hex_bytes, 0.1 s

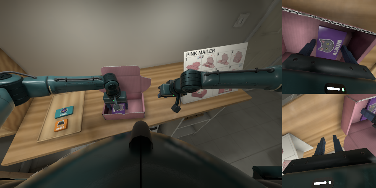R 113 417 339, -25 88 41, -97 -20 -16, 26. L -132 516 329, 0 100 1, -100 0 -7, 84. Base. Head 0 50. Camera 531, 0 77 64, 100 0 0

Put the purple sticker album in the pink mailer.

800800800800800800C3C7FD8007A58008008003B5800800800800800
